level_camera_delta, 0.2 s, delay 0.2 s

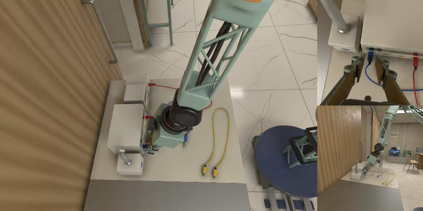R -123 763 279, -44 90 2, 6 1 100, 32. Base. Camera 818, -10 85 52, 99 11 0

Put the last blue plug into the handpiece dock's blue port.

R508486501500493500500
